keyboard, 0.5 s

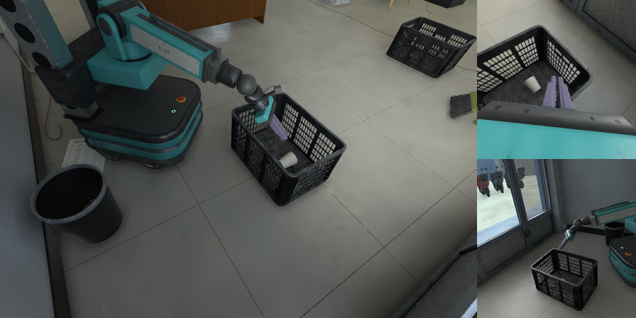R 219 693 693, 63 76 -16, -26 1 -97, 5. Camera 1032, 4 78 63, 100 -5 0

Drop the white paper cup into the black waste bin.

> d16 f31 w18 i1 q5 j3 z41
